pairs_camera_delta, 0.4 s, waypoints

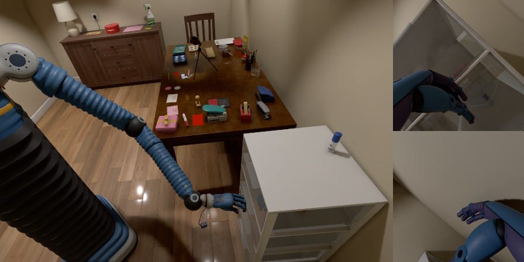R -276 235 230, 86 -31 41, 50 65 -57, 116, tips 15 -27 139, 23 111 142, 6 111 142, -11 111 137. L 205 379 959, 70 51 50, -71 55 44, 22, tips 15 -22 144, 23 -61 142, 5 -56 140, -11 -62 137. Camera 1103, -10 -74 -67

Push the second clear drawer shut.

R: position x=+1 y=+1 z=+0 | L: position x=-2 y=+2 z=+2 rotation rx=+0.0 ry=-0.2 rz=+0.5 grip=+6 thumb thumb_x=+0 thumb_y=+0 thumb_z=+0 index index_x=+0 index_y=+0 index_z=+0 middle middle_x=+1 middle_y=-12 middle_z=+4
